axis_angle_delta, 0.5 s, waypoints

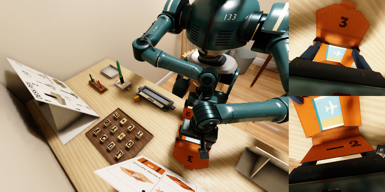R 387 106 15, 22 7 -97, 28 -96 0, 96. L 503 142 32, -13 -3 -99, 28 -96 -1, 92. Base. Camera 803 174 570, -52 -46 -72, -60 79 -8

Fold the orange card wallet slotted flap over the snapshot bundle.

right position: 0.4 0.0 0.7; rotation: 0.30 -0.95 -0.03 7.6
left position: -0.2 0.0 -0.4; rotation: -0.14 0.97 -0.19 0.4
